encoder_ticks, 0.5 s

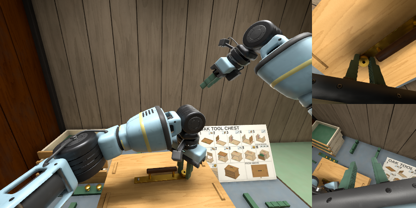R joints 117 12 -48 45 78 -89 -15, 661 -103 533, 46 51 -72, 75 -67 0, 34. L joints 102 4 -76 76 85 -103 -145, 484 -27 252, 0 0 -100, 59 81 0, 22. Torso joints 492. Base. Head 10 19. Camera 139 16 619, 93 16 -32, 17 -99 0
3384,2188,1507,2563,2935,1037,1881,34,3212,2096,1182,2914,3019,874,401,22,492,0,0,2048,2159,2261

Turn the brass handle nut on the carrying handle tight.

3384,2188,1507,2564,2935,1037,1881,34,3213,2096,1183,2917,3018,875,411,32,492,0,0,2048,2159,2261
